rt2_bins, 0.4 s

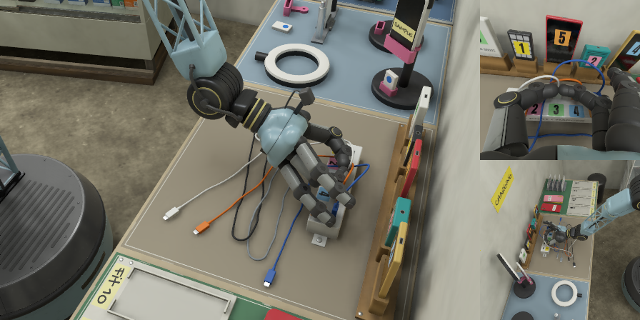R 1007 8 69, 92 -7 -38, -4 -100 9, 0, tips 0 -15 158, 30 95 176, 0 7 161, -30 95 176. Camera 1022 -598 721, -23 64 -73, 94 33 -1

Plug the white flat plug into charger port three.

0 128 131 133 129 126 128 243 128 116 132 128 147 117 128 149 136 128 148 116
